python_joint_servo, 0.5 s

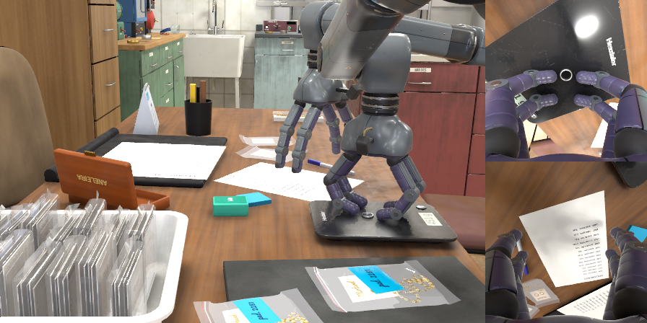R joints 95 6 -84 75 93 -98 -21, 666 114 815, 0 0 -100, 0 100 0, 151, tips 22 -87 176, 22 87 176, -22 87 176, -22 -87 176. L joints -25 129 24 121 -62 68 60, 466 209 764, 0 0 -100, 95 31 0, 29, tips 22 24 156, 22 -24 156, -22 -24 155, -22 24 155. Torso joints 371. Camera -62 1002 1101, 71 -66 -26, -68 -73 2
right.servo_j([1.665, 0.109, -1.458, 1.301, 1.628, -1.714, -0.369])
right.gripper.move(0.151)
right.move_thumb(0.022, -0.087, 0.176)
right.move_index(0.022, 0.087, 0.176)
right.move_middle(-0.022, 0.087, 0.176)
right.move_ring(-0.022, -0.087, 0.176)
left.servo_j([-0.439, 2.244, 0.412, 2.108, -1.090, 1.184, 1.041])
left.gripper.move(0.029)
left.move_thumb(0.022, 0.024, 0.156)
left.move_index(0.022, -0.024, 0.156)
left.move_middle(-0.022, -0.024, 0.155)
left.move_ring(-0.022, 0.024, 0.155)
torso.move(0.371)

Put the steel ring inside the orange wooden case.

right.servo_j([1.664, 0.108, -1.458, 1.299, 1.628, -1.714, -0.370])
left.servo_j([-0.441, 2.243, 0.409, 2.109, -1.093, 1.180, 1.041])
left.gripper.move(0.018)
left.move_thumb(0.022, 0.018, 0.156)
left.move_index(0.022, -0.019, 0.156)
left.move_middle(-0.022, -0.020, 0.155)
left.move_ring(-0.022, 0.020, 0.155)
